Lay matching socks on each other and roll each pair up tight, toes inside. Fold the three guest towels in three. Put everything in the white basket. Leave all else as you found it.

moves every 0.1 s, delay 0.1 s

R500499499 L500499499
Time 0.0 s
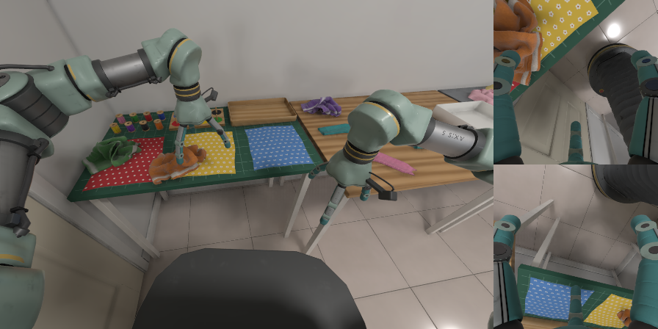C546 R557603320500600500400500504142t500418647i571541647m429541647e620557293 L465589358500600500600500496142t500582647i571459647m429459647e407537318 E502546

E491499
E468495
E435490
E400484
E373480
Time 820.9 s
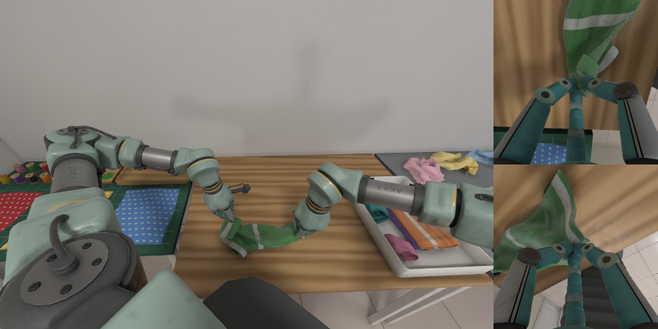C539 R544631330496599510539510408000t500486647i505502649m495500648e594552276 L485632346522597504551491415003t500517647i505500648m495498649e404559338 E537539

R512478509503498500500 L507477502506514503500
R512478509504498500500 L508477502506514504500
R513479510504497500500 L507477503505514504500
R513479510504497500500 L507478503504514505500
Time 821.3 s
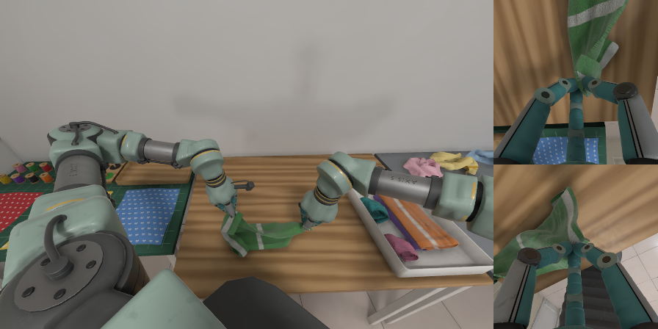C539 R548624333495599513541513410000t500486647i505502649m495500648e596548274 L487625348520598507538499407003t500517647i505500648m495498649e406558340 E537539

R513480510504497501500 L508478504504513505500
R512480511504497500500 L508478504503513505500
R513480512504497500500e501494499 L509478505504513505500e516488510
R513480512504497500500e502494498 L509478505503513505500
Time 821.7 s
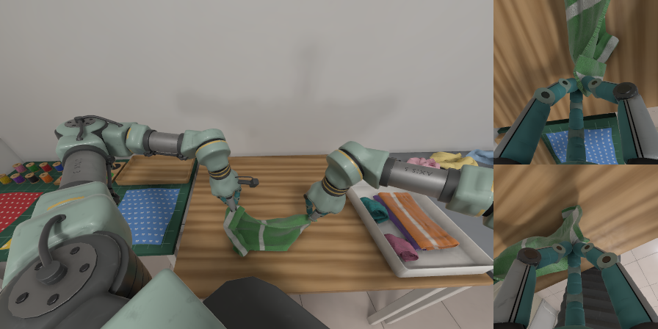C539 R552618337494598517544517412000t500486647i505502649m495500648e598545272 L489619349516598508524504403002t500517647i505499648m495498649e410555343 E537539

R513480512504498500500 L509479506504513505500
R513480512504498501500 L509479506504513505500
R513481513505497501500 L509480506504513505500
R513482514505497500500 L509480507504513505500
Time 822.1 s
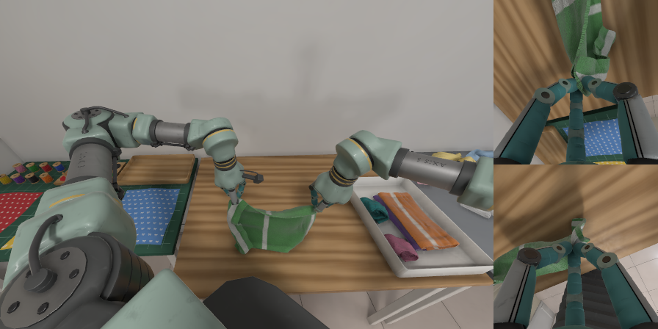C539 R556613341494598520546521414000t500486647i505502649m495500648e599543271 L492613351513599510510509401002t500517647i505499648m495498649e414551346 E537539

R513482514505497500500 L509480507503513504500
R513482514504497500500 L509481507503513504500
R513482514504497500500 L508482507503513504500
R513482514504497500500 L509482507503512505500
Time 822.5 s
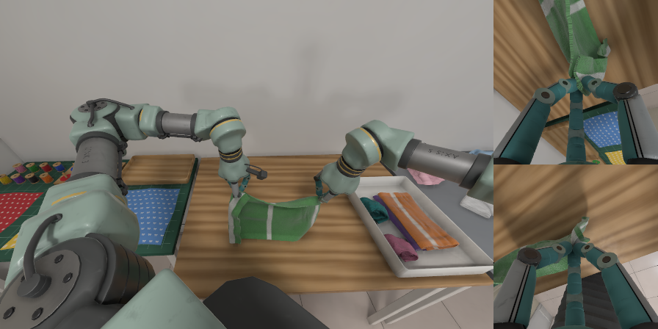C539 R563607348493597525550525417000t500486647i505502649m495500648e604541274 L497607355509599512498512401002t500517647i504499648m494498649e421547347 E537539

R513483515505498500500 L509482507502512505500
R513483515505498499500 L509482507501512504500
R513483515505498499500 L509483508501512504500
R512483515505497499500 L509483508501512504500
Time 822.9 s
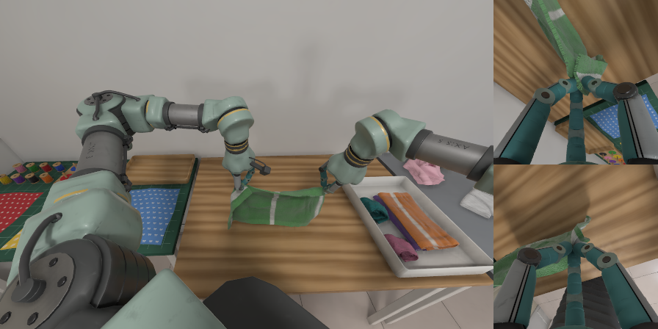C539 R564603351492595529551529419000t500486647i505502649m495500648e600540270 L497602356506599513482514403002t500517647i504499648m494498649e423544349 E537539

R512484515505497499500 L509483508501512504500
R512485516505497499500 L509483509501512504500
R512485516505497499500 L509484509501513504500
R512485517504497499500t500514492m526490481 L509485509501513504500
